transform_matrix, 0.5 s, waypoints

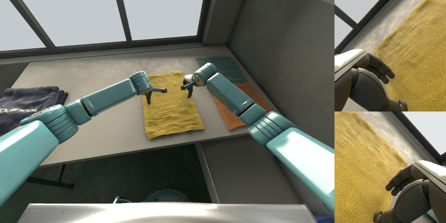R 653 -110 789, 0 0 -100, 98 20 0, 47, tips 15 16 125, 21 78 125, 4 78 125. L 611 101 789, 0 0 -100, -98 -20 0, 50, tips 15 -14 125, 21 -80 126, 4 -79 126. Base. Head 0 55. Camera 159 0 1305, 57 0 -82, 0 -100 0
right matrix: -0.196 0.981 -0.003 0.653 0.981 0.196 0.003 -0.110 0.003 -0.003 -1.000 0.789; gripper: 0.047; thumb: 0.015 0.016 0.125; index: 0.021 0.078 0.125; middle: 0.004 0.078 0.125
left matrix: 0.197 -0.980 -0.001 0.611 -0.980 -0.197 0.002 0.101 -0.002 0.000 -1.000 0.789; gripper: 0.050; thumb: 0.015 -0.014 0.125; index: 0.021 -0.080 0.126; middle: 0.004 -0.079 0.126
base: 0.000 0.000 0.000
head: 0.001 0.959

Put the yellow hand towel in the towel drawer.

right matrix: -0.197 0.980 -0.002 0.654 0.980 0.197 0.002 -0.109 0.003 -0.002 -1.000 0.768
left matrix: 0.197 -0.980 -0.001 0.612 -0.980 -0.197 0.001 0.100 -0.001 0.000 -1.000 0.768; index: 0.021 -0.079 0.125
head: 0.003 0.957
